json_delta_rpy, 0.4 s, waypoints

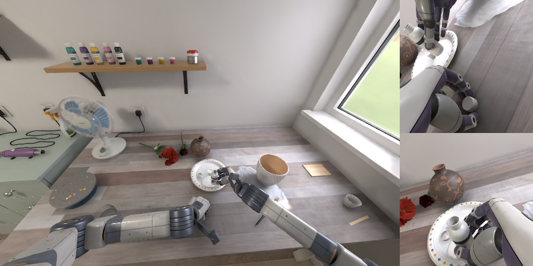R 522 -40 84, 21 75 -63, 97 -26 1, 27, tips 15 25 124, 21 67 126, 3 67 125, -12 60 121, -28 62 109. L 370 14 15, -1 0 -100, -91 42 0, 27, tips 15 -25 125, 23 -66 125, 7 -67 125, -10 -40 66, -21 -39 60. Base. Head 4 38. Camera 136 7 660, 79 6 -62, 8 -100 0

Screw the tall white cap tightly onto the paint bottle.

{"right": {"position": {"x": 0.3, "y": -0.1, "z": -0.1}, "grip": 0.12, "thumb": {"thumb_x": 1.9, "thumb_y": 23.3, "thumb_z": -7.1}, "index": {"index_x": -0.8, "index_y": -14.9, "index_z": -4.7}, "middle": {"middle_x": 0.3, "middle_y": -6.7, "middle_z": -2.7}, "ring": {"ring_x": 0.5, "ring_y": -1.5, "ring_z": -0.8}, "little": {"little_x": 0.1, "little_y": 0.5, "little_z": 0.0}}, "left": {"position": {"x": 0.8, "y": 0.1, "z": -1.2}, "rotation": {"roll": 0.0, "pitch": -0.2, "yaw": 0.0}, "grip": 0.05, "thumb": {"thumb_x": 0.0, "thumb_y": -7.9, "thumb_z": -1.0}, "index": {"index_x": 0.0, "index_y": 6.4, "index_z": 0.0}, "middle": {"middle_x": 0.0, "middle_y": 6.4, "middle_z": 0.0}, "ring": {"ring_x": -0.1, "ring_y": 0.0, "ring_z": 0.0}, "little": {"little_x": -0.2, "little_y": -0.3, "little_z": -0.2}}, "base": {"forward": 0.0, "left": 0.1, "turn_left": 0.0}}
